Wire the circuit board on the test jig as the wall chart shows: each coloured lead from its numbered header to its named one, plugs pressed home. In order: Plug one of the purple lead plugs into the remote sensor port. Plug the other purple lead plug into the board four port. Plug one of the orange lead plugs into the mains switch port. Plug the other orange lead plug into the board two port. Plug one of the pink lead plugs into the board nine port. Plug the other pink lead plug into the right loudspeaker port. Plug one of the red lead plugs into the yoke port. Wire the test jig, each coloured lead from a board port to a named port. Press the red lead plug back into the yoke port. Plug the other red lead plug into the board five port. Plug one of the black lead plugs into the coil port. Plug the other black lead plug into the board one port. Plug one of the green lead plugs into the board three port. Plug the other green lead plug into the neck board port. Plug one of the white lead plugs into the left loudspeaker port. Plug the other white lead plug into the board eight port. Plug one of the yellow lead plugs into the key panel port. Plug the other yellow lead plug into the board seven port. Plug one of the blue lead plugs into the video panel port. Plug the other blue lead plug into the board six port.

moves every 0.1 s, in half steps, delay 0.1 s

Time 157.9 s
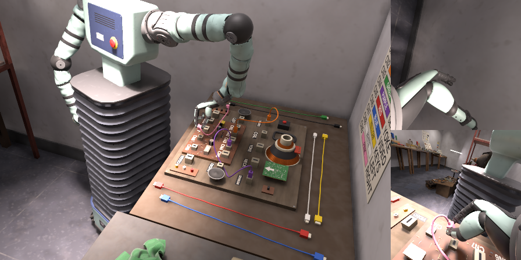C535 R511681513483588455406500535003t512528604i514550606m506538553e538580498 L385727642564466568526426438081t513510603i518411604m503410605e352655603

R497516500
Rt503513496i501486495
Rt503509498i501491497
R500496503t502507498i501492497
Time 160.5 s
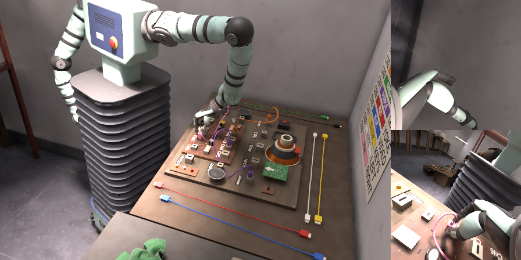C535 R513688517496597478406504535004t514527605i513550607m506538554e536577496 L385727642564466568526426438081t513510603i518411604m503410605e352655603

R501496507517500495500
R501496504510500496500
R500496503504500499500t500507499i502490497
R500492503
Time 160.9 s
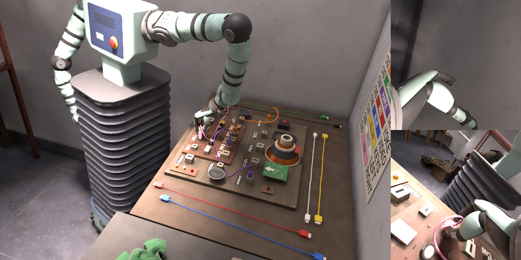C535 R513688518500599489406504535004t513527604i513550607m506537555e534575496 L385727642564466568526426438081t513510603i518411604m503410605e352655603

R500482503
R499474501
R494480489
R489492474
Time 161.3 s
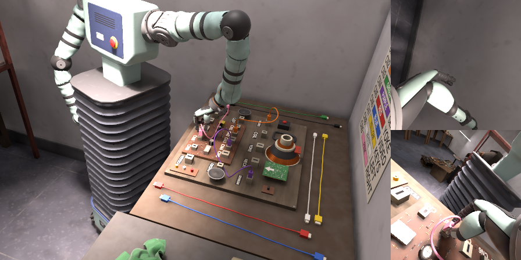C535 R513685517500599489406504535004t513526605i514550606m506537555e532572495 L385727642564466568526426438081t513510603i518411604m503410605e352655603

R486498469
R488500467
R489498466
R488498467
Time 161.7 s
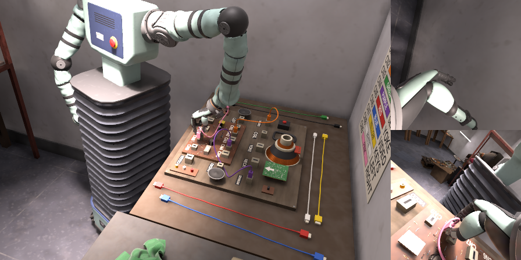C535 R510685510500599489406504535004t512526605i514550606m506537555e530570494 L385727642564466568526426438081t513510603i518411604m503410605e352655603

R486498469
R489498472
R495500486
R499502499t501509498i501490497
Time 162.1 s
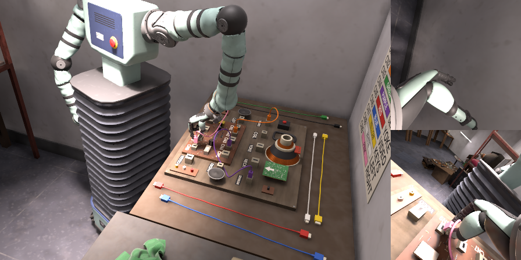C535 R508685503500599489406504535004t512526605i514549606m506537555e530570493 L385727642564466568526426438081t513510603i518411604m503410605e352655603

hold
hold
R499498504
hold
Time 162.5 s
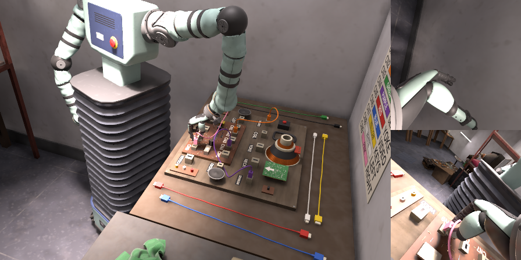C535 R508686503500599489406504535004t512526605i513549606m506537555e530570493 L385727642564466568526426438081t513510603i518411604m503410605e352655603

hold
hold
R497496503511508500500
R496498501520512500500
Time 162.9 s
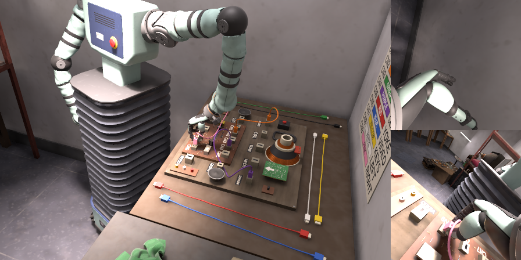C535 R507686503499600492407502537004t512526605i513549606m506537555e530570493 L385727642564466568526426438081t513510603i518411604m503410605e352655603

R497500500513508499500
R499502501
R500504503
R500506503500500500500
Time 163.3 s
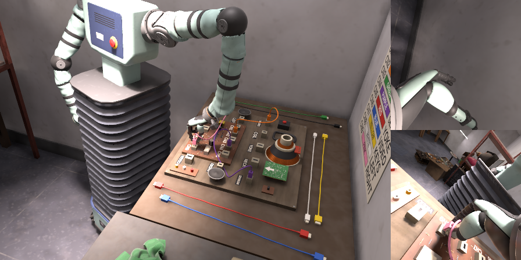C535 R507687503499600498409500541004t512526605i513549606m506537555e530571493 L385727642564466568526426438081t513510603i518411604m503410605e352655603

Rt501511497i502489496
Rt501513497i502487496m500501499
Rt502514496i502486495
Rt502515495i502485494m500501499
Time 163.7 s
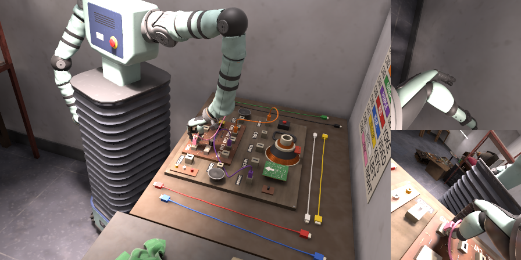C535 R507687503500600498409500541004t512526605i513549606m506538554e531571493 L385727642564466568526426438081t513510603i518411604m503410605e352655603

Rt503520493i504480492
R501500501500502500500t504528488i506473487
R500500500500504500500t504530487i506471485
R499502499504502501500m500500499
R501506499506502503500
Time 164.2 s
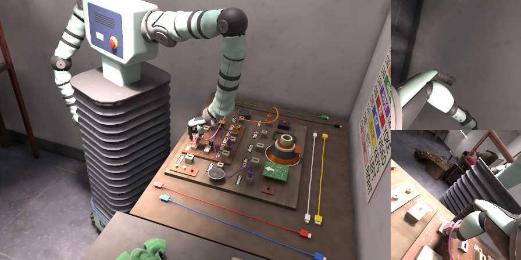C535 R506687503499600499409500542003t511527605i513548606m506538554e531572493 L385727642564466568526426438081t513510603i518411604m503410605e352655603

R501508501500502500500
R499510504494502497500
R503510503494502503500
R506510500498502513500
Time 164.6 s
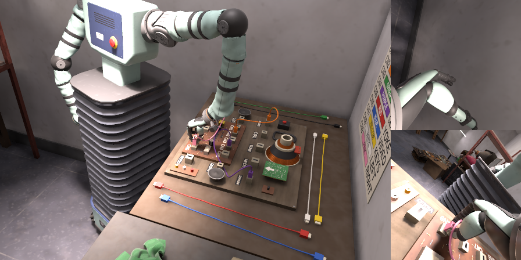C535 R506688503499600499410500544003t510527605i513548606m506538553e531572493 L385727642564466568526426438081t513510603i518411604m503410605e352655603

R507512499504502513500
R506512497508502509500
R500514497507502499500
R496514499502500490500
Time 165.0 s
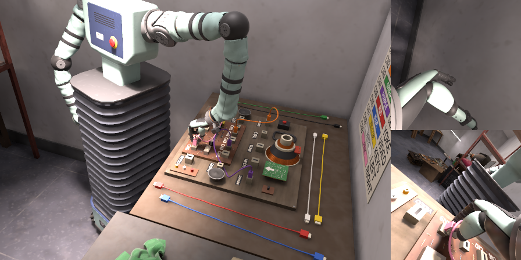C535 R507689503492600502411492545003t510527605i513548606m506538553e533575494 L385727642564466568526426438081t513510603i518411604m503410605e352655603

R496510501494498489500
R499512504492496491500
R501510504494496503500
R504510504498496510500
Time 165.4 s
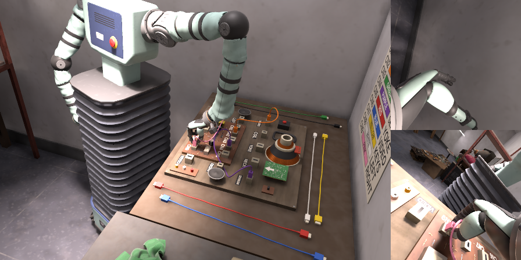C535 R507690503499600499410500544003t510527605i513547606m506538553e532574494 L385727642564466568526426438081t513510603i518411604m503410605e352655603

R503510503501496504500
R501510501
R501510501501500499500
hold
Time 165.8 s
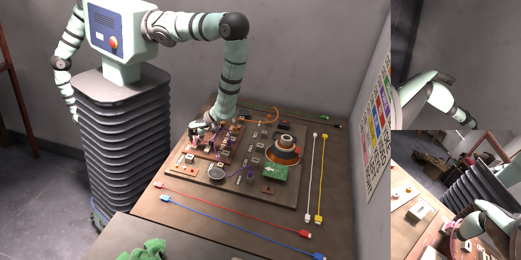C535 R507690503496600499410497543003t510527605i513548606m506538553e532575494 L385727642564466568526426438081t513510603i518411604m503410605e352655603

hold
R501504501
R501500501500500500500t505521492i504480491m500500502
R500498503t503506497i501497497m500499506
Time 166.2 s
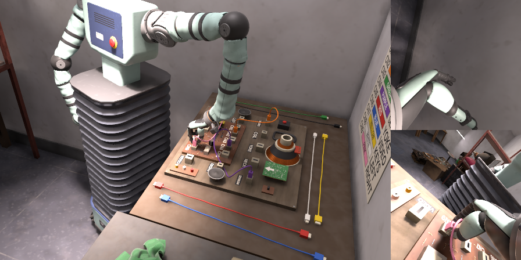C535 R507689503497600500410497543003t510527605i513548606m506538553e532574494 L385727642564466568526426438081t513510603i518411604m503410605e352655603

R500494503t502495499i499509499
R500480503t502493500i499511500
R500458503500498500500t502493500i499511500m499500502
R503426509501498499500t501494500i500505500m499500502e449434488
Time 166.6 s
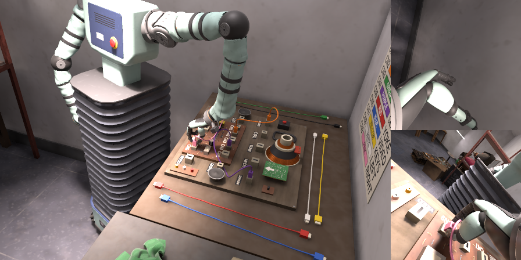C535 R507687503497600500410497543012t512522604i513557605m506537559e530570493 L385727642564466568526426438081t513510603i518411604m503410605e352655603

R507402518504498499500t500497500i500501500
R516396540510496496500t500501500i500499500m500500502
R527404560514494495500
R537434581521492493500i500499500
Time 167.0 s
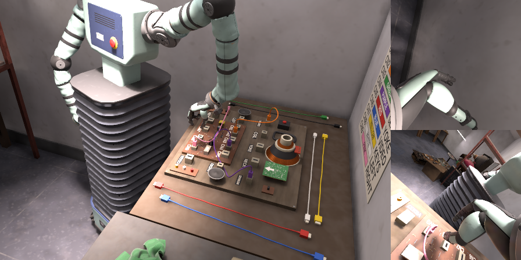C535 R510666509500600505408498540017t513519604i513560605m505537561e514552492 L385727642564465568526426438081t513510603i518411604m503410605e352655603

R547464597526490492500m500500501
R551482604526488492500
R552492608526488492500
R551496610527490490500m500500501
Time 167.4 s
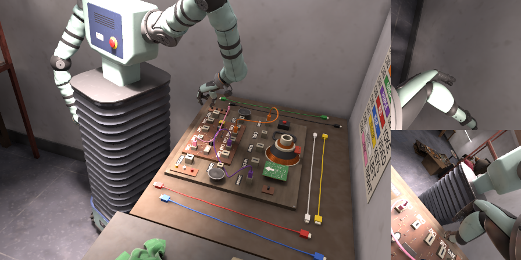C535 R520659530505597522405498532015t513520604i513559605m505537562e516555492 L385727642564466568526426438081t513510603i518411604m503410605e352655603

R551498610527490490500
R551506610527490490500
R551514610528490492500
R552522608528490492500
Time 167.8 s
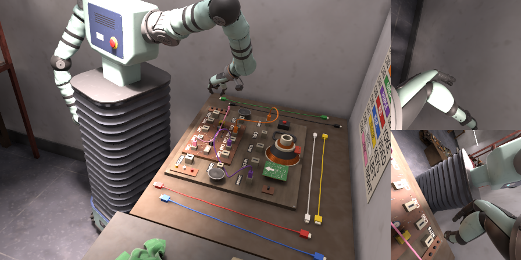C535 R531660554508591541403498523015t513520604i513559605m505537562e529566495 L385727642564466568526426438081t513510603i518411604m503410605e352655603

R551528607528490492500
R550542603527490493500
R545556595527490493500e564578563
R540572584524492493500
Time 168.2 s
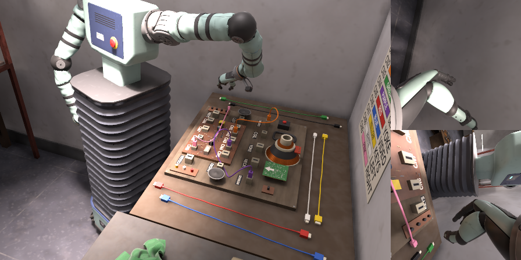C535 R543669576507580559401498514015t513520604i513559605m505537562e544583506 L385727642564466568526426438081t513510603i518411604m503410605e352655603

R533580571520494495500
R521576547516496496500
R510564524510498496500
R503540511
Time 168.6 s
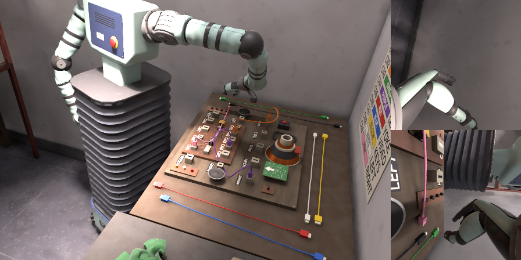C535 R549685589506571570400499509015t513520604i513559605m505537562e550599516 L386727642564466568526426438081t513510603i518411604m503410605e352655603

R499518504
R499506501
hold
hold
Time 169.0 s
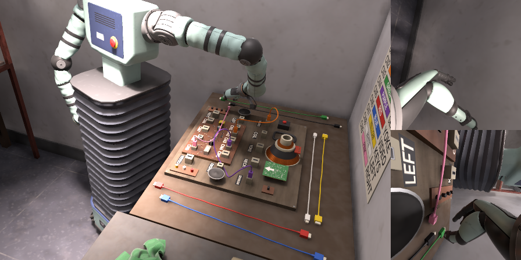C535 R549690590507571570400500509015t513520604i513559605m505537562e550602517 L385727642564466568526426438081t513510603i518411604m503410605e352655603

R499498501
R499500501 L500494500
Re500500506 L500486500e499488499
Re498496507 L499478501e500480500
Re497496508 L499470501e501474499
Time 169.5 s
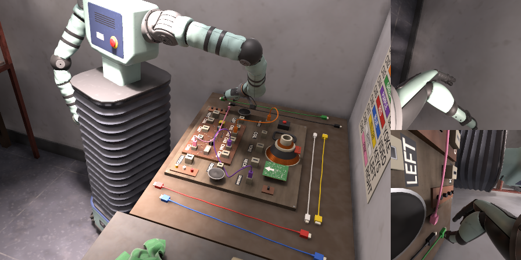C535 R550690590507571570400500509015t513520604i513559605m505537562e550601518 L386725642564466568526426438081t513510603i518411604m503410605e351653603

Re497496511 L499466501e500470497
Re496494513 L499464501e500466497
Re496494513 L500464500e500466497
Re494494514 L500464500e499466499
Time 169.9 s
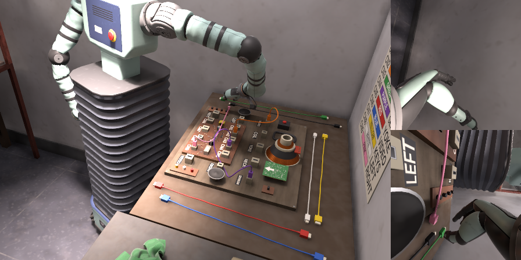C535 R549690590506571571400500509015t513520604i513559605m505537562e549600520 L385717642564466568526426438081t513510603i518411604m503410605e351645602

R500498500e494494511 L499466501e500468500
Re494494508 L499470501e500472500
Re496496507 L499476501e501480499
R499498501 L499484501e500488497
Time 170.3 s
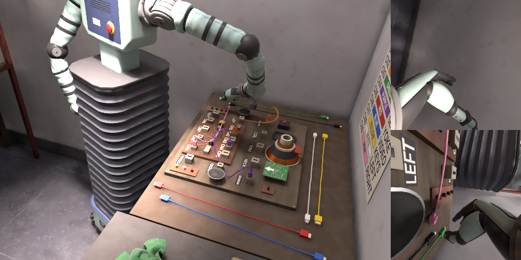C535 R549690590506571570400500509015t513520604i513559605m505537562e548599523 L385710642564466568526426438081t513510603i518411604m503410605e351639602

hold
hold
hold
hold
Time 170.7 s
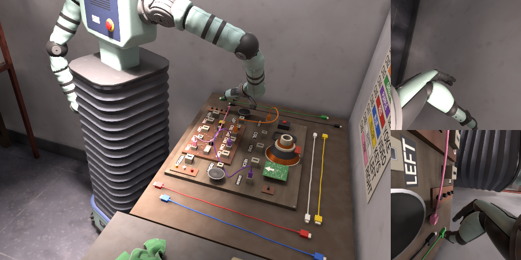C535 R549690590507571570400500509015t513520604i513559605m505537562e548599523 L385709642564466568526426438081t513510603i518411604m503410605e351638601

hold
R499514490500508500500
R499532482500516500500
R499538487501512501500
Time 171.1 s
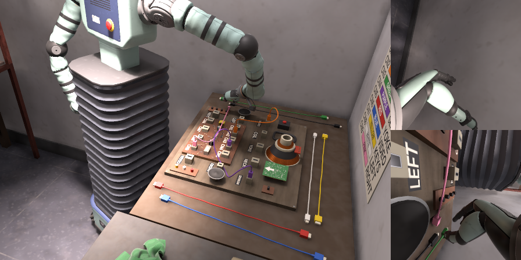C535 R549694588511571570401500515015t513520604i513559605m505537562e546601521 L385709642564466568526426438081t513510603i518411604m503410605e351638601

R499536496
R500526500499502499500
R500514503
hold
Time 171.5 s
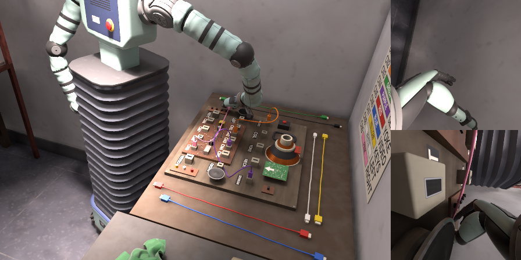C535 R550700587512571570401500517015t513520604i513559605m505537562e544607523 L385709642564466568526426438081t513510603i518411604m503410605e351638601

R499498501500500500500
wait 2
Rt500504500i500495500
hold
Rt500504500i500494500
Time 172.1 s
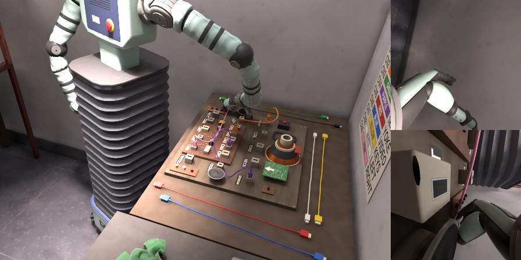C535 R549700587512571570401500517012t513522604i513557606m505537562e544607523 L385709642564466568526426438081t513510603i518411604m503410605e351638601

Rt499504500i500494500
Ri501494500
Rt500504500i501494500
Rt500504500i501494500
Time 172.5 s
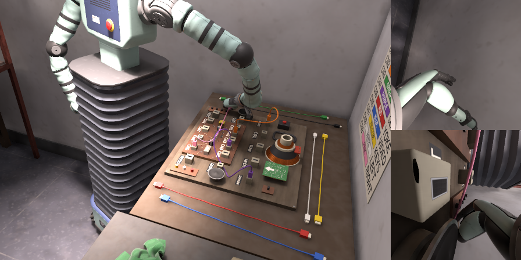C535 R549700587512571570401500517005t512526604i513550606m505537563e544607523 L385709642564466568526426438081t513510603i518411604m503410605e351638601

Rt501500500i500498499
Rt501505498i501493497m500500499
Rt501510496i502489495m500500497
Rt501514495i502487495
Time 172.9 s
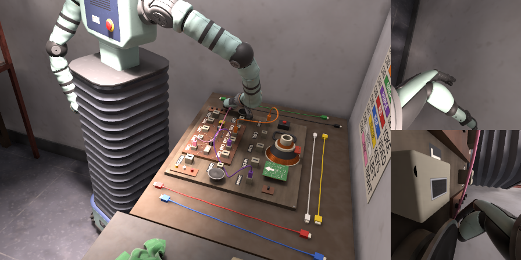C535 R549700587512571570401500517003t513527604i514547605m505537562e544607523 L385709642564466568526426438081t513510603i518411604m503410605e351638601

Rm500500497
Rt501513496m500500497
hold
Rm500500497
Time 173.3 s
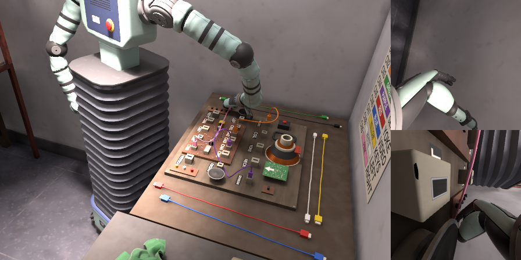C535 R549700587512571570401500517002t512527604i514547605m505537559e544607523 L385709642564466568526426438081t513510603i518411604m503410605e351638601

hold
hold
R499488501m500500498
R500474500
R499456499
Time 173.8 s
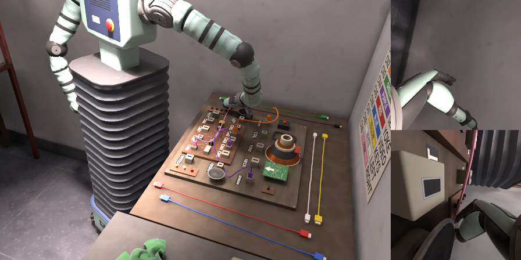C535 R549698587512571570402500517002t512528604i513547605m505537555e545605522 L385709642564466568526426438081t513510603i518411604m503410605e351638601

R497436494m500501498
R495416483499504501500
R490404473496510501500
R485400462494512503500
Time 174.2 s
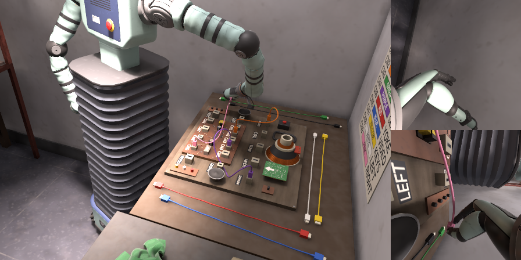C535 R549681583515572568402501522000t512529604i514545605m505538553e546589512 L385709642564466568526426438081t513510603i518411604m503410605e351638601

R482404450493516504500
R478416435490520504500
R476434420489522506500
R472452411487526507500
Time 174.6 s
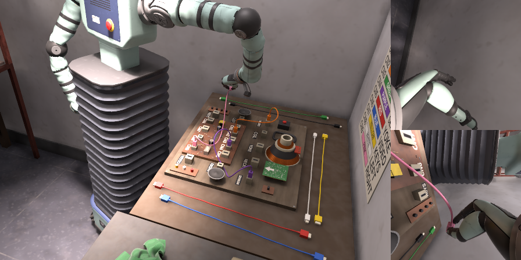C535 R544663568523577559407501536000t512529604i514545605m505538553e539568499 L385709642564466568526426438081t513510603i518411604m503410605e351638601

R472466405486530508500
R470482401487532510500
R472494399487532510500
R473496401486534511500
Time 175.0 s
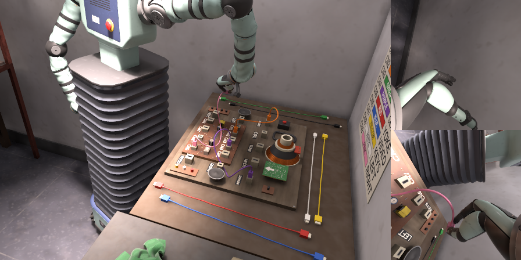C535 R538659546531584544418500558000t512529604i514545605m505538553e530553493 L385709642564466568526426438081t513510603i518411604m503410605e351638601

R474496402486534514500t503512497
R474498402486536514500
R474498402486538514500e477478491
R477498402486540517500
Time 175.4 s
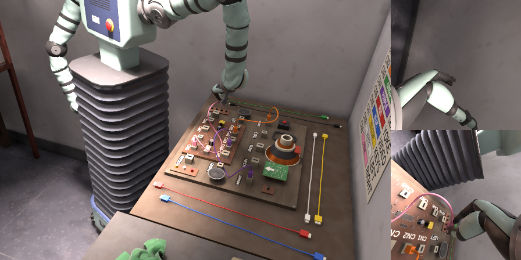C535 R532659522532591526438500578000t513529604i514545605m505538553e525546491 L385709642564466568526426438081t513510603i518411604m503410605e351638601

R479498404487542518500
R479496406490544521500
R481498409490546524500
R486506414491550525500
